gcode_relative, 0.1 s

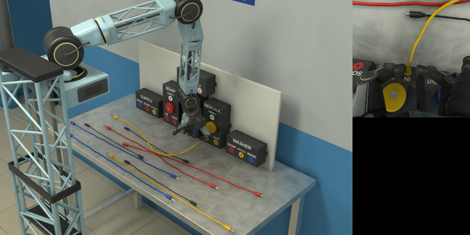R 679 -130 95, 33 4 -94, -14 99 -1, 20, tips 0 -23 157, 30 124 157, 0 20 160, -30 125 157. Camera -898 -1564 1382, 62 62 -48, 71 -71 0

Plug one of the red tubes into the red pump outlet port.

G91 G1 X-5.4 Y-0.2 Z4.1 A0.0 B0.0 C0.0 S19.6
